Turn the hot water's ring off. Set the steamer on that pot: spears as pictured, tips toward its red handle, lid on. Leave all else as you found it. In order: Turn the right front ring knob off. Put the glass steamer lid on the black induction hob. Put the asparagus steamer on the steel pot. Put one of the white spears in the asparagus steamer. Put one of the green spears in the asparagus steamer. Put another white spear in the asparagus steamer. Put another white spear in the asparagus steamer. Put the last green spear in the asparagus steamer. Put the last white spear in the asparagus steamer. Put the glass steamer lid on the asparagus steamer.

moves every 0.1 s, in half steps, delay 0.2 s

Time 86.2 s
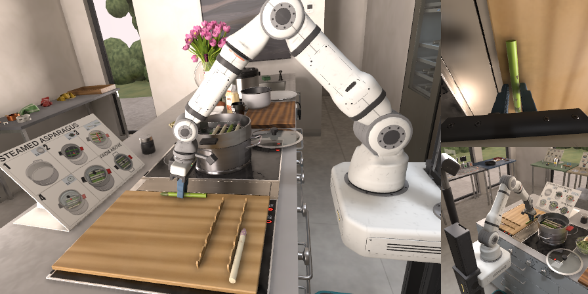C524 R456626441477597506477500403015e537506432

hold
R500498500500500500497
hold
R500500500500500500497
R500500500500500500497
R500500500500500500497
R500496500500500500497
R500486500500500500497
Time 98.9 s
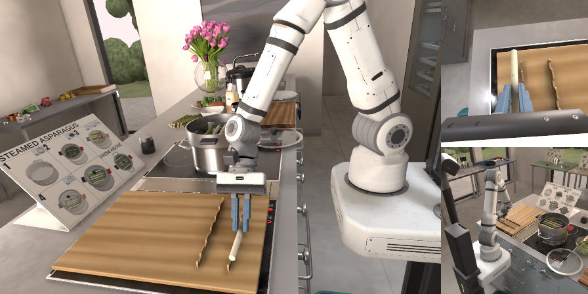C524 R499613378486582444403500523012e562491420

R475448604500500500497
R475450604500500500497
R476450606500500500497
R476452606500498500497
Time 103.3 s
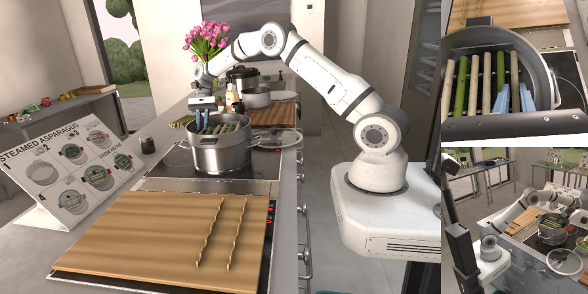C524 R473597508488582444402500522017e544520480

R538460513495538514514
R551466520494550518500
R555470529493554520507
R561472534493556520500
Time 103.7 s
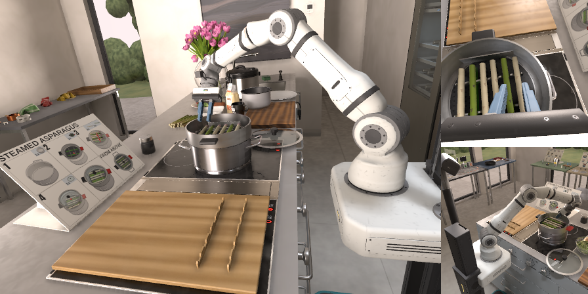C524 R475588509478581445405496532026e552511477

R565476535490556519506
R571480535490556519500
R574484537490556517505
R574490539488558516500
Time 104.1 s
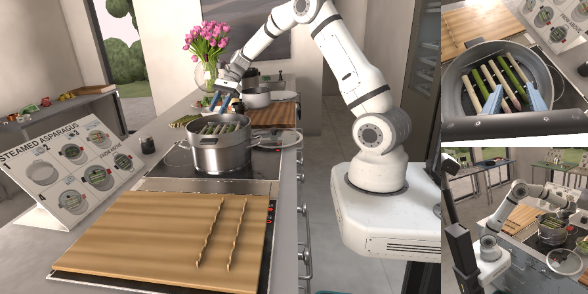C524 R489582515444571458430486569043e569499472

R576496538485558514505
R580504539485556512500
R583512540486556510503
R588526543487558507500
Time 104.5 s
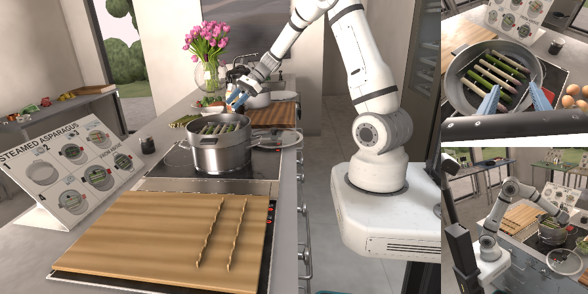C524 R505580523423560480465487593053e583492465

R592538544489558507500
R594550542492556502500
R595560539494552500503
R594566537493548498500
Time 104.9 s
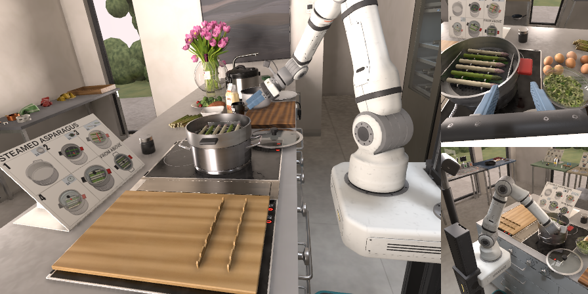C524 R523584531416554508506495600056e591489462

R592570536495544497500
R580564531495538495500
R568554524497532495500
R548538518497522497500
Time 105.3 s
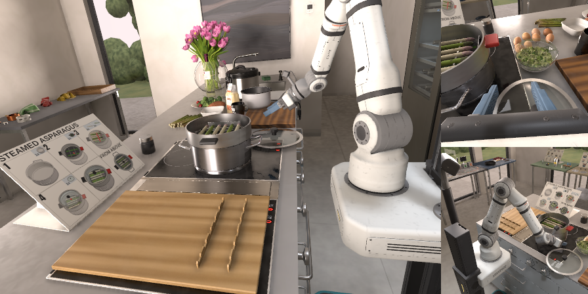C524 R543597539424555534540499592059e595490465

R530526513499514498500
R515512509
R505504503
hold
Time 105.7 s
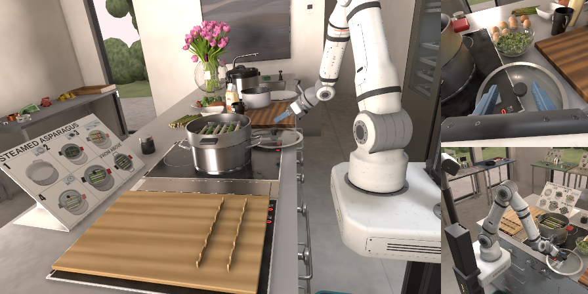C524 R554606542431557545555500583059e597492470

hold
R493512504498500501497
R488526511498500501492
R480546520
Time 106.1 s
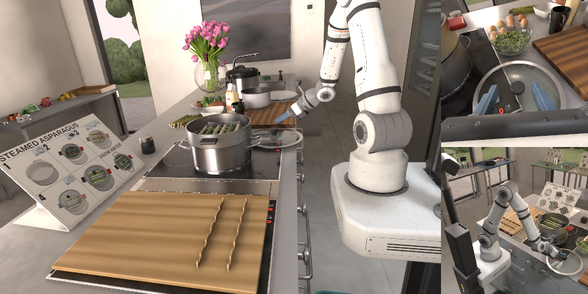C524 R555607543432557546556500583059e598492471

R476556525498500501500
R473554524
R475544521
R477532516
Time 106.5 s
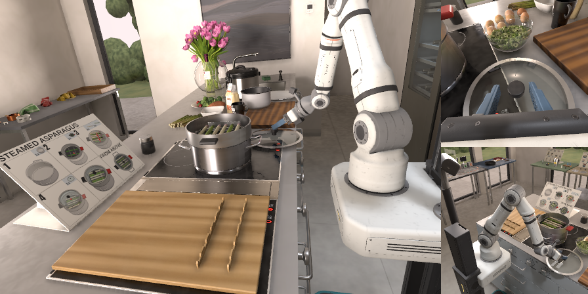C524 R550617547432558545556502583051e595498480

R480524511
R487514507
hold
hold
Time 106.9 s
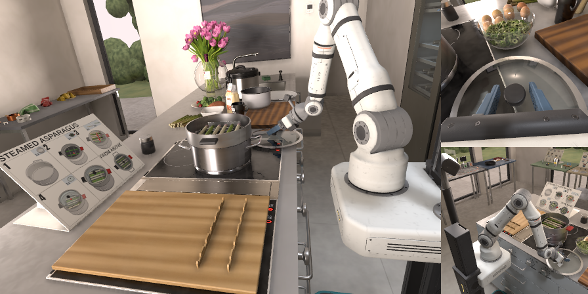C524 R546623550432558545556502583051e591504488

R500498500500502500460
R500500500500502500460
R500500500500500500460
R500500500500500500460
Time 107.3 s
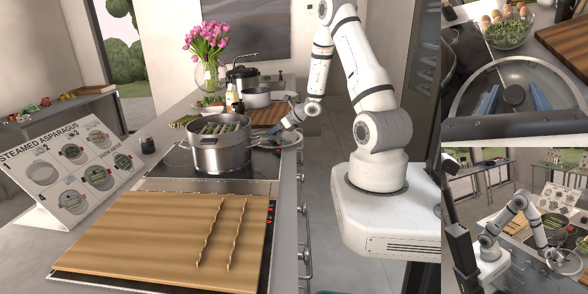C524 R546623551432557545556502583051e591504488

R500498500500500500464
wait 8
R502498499
hold
hold
hold
R500484500
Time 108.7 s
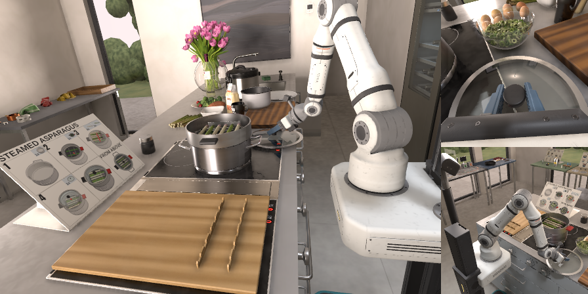C524 R546623550432558545556502583035e591504488

R500466500
R499440498501498502500
R501420496501496502500
R500404494500492500500
R498394492502488499500
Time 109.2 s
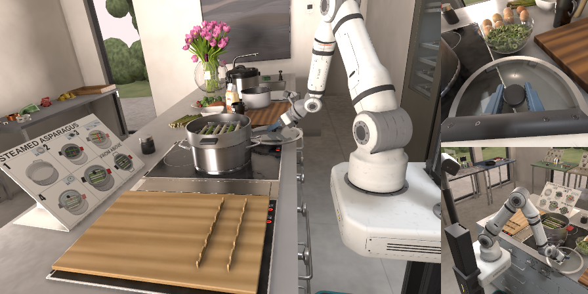C524 R546617550432557545556502583035e592500483

R491392488502488499500
R483394484500488500500
R471400477500490500500
R460406467502490499500
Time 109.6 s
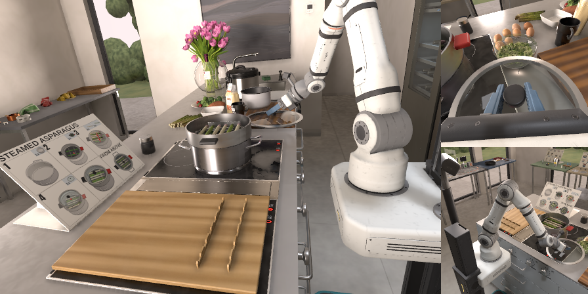C524 R545600549429557541551501586035e595491467

R443420457502492501500
R433436449501492502500
R423460444500492500500
R416476439500490500500
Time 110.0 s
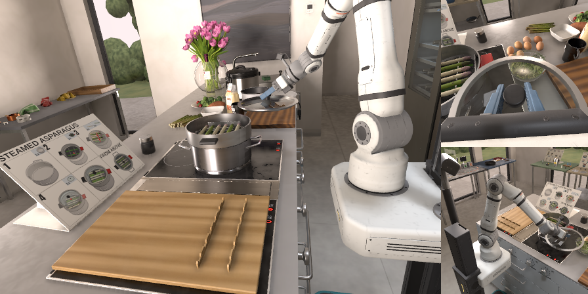C524 R537578542427558536544501590035e596486451

R413490436500490500500
R413498436500490500500
R413504438500490500500
R413506438501488502500
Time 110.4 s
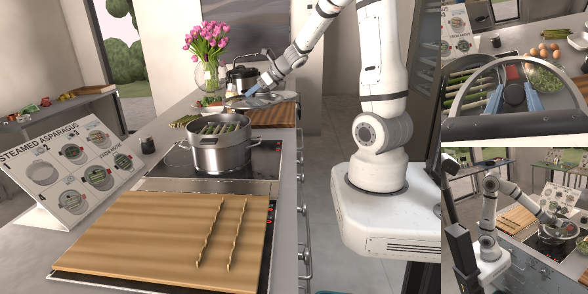C524 R519572530425558531539500592035e594484443

R413508438501488502500
R415510437502490499500
R420510440502490499500
R428510444500490500500
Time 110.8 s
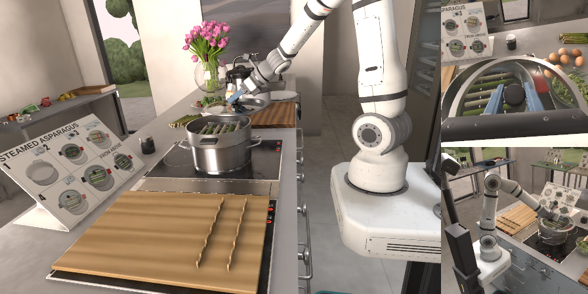C524 R501574518422557526532500595035e590484443

R446508460
R464504474500496500500
R484500488
hold
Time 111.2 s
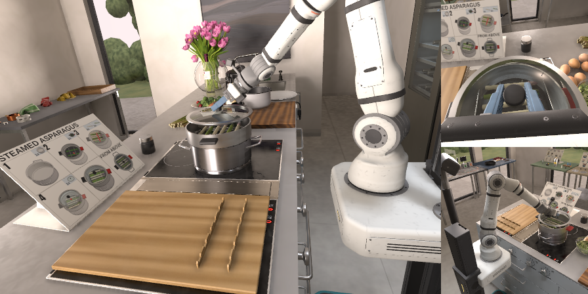C524 R487576508421558522527500596035e584485443

hold
hold
hold
R504510501
R506522500
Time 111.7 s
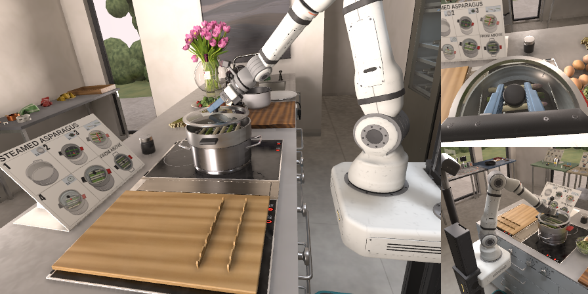C524 R484577506421558521526500597035e583485443

R506528500
R504528501
R504526501
R502520501
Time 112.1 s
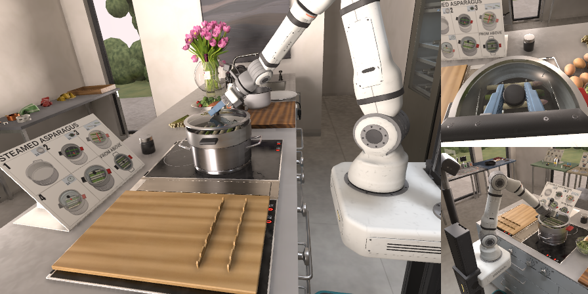C524 R484580506421558521526500597035e582486445

R502510499
hold
hold
hold
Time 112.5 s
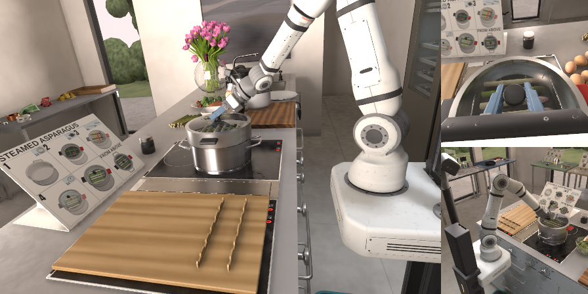C524 R485584506421557521526499597035e580487447

R500508500498500501525
hold
hold
hold
hold
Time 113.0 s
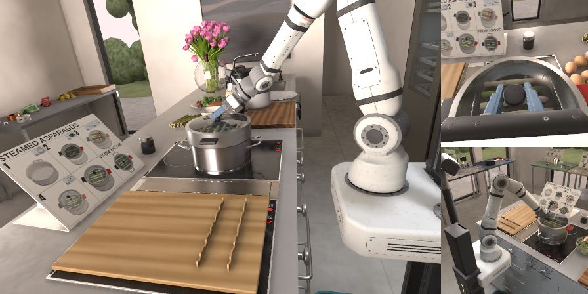C524 R485584506421557521525499597035e580487447

R501498498
R504494499500500500505
R510488497
R523474494500500500512
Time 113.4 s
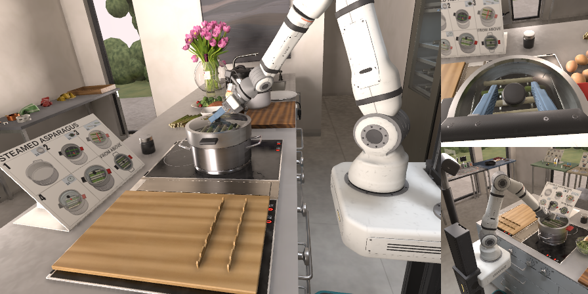C524 R485585506421557521526500597060e579487447

R535456491
R543436489500500500509
R546420486
R545410488499500498505
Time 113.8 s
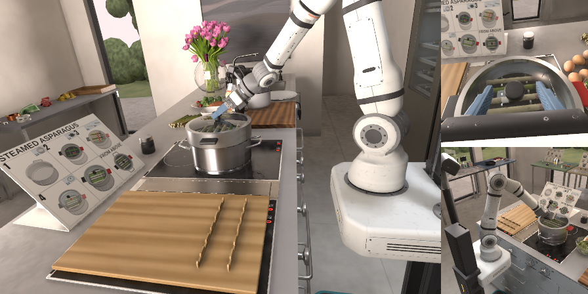C524 R489580505421557521526500597077e585485443

R539404490
R531408494
R525418493
R519438495
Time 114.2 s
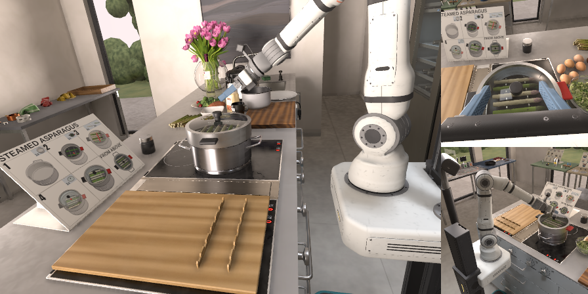C524 R498562502421558521526500597088e598483430

R514456496
R506476498500500500503
R502490499
R500498500
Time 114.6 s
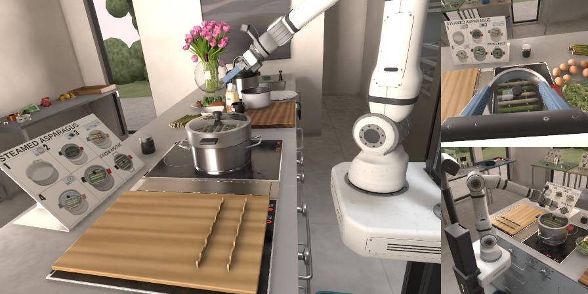C524 R502549501421558521526500597088e605483423

hold
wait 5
R498500501
hold
hold
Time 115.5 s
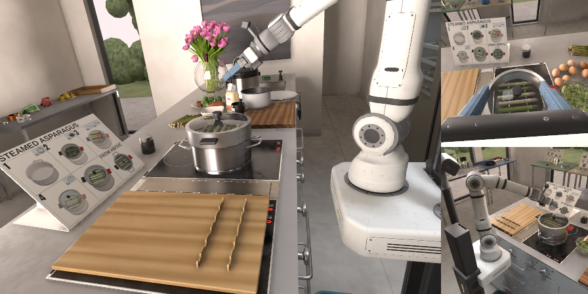C524 R503547501421558521526499597091e606483422

R500500500
hold
hold
hold
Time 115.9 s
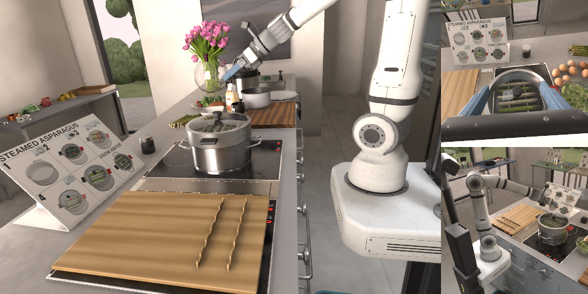C524 R502547501421558521526499597091e606483422

hold
hold
hold
hold
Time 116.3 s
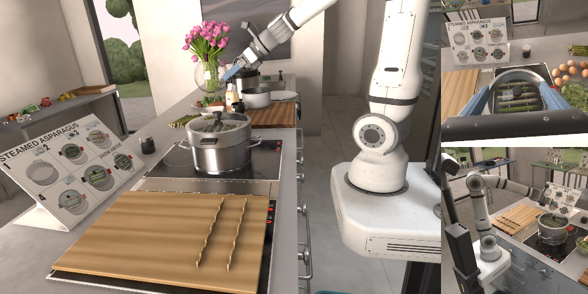C524 R502547501421558521526499597091e606483422

hold
hold
hold
hold
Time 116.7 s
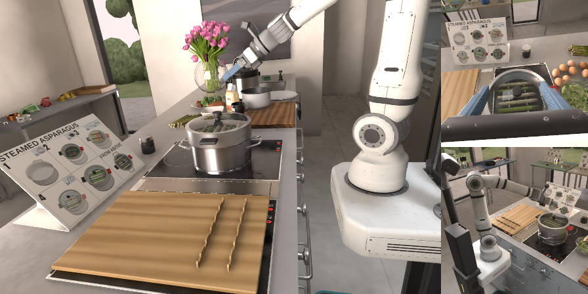C524 R502547501421558521526499597091e606483422

done
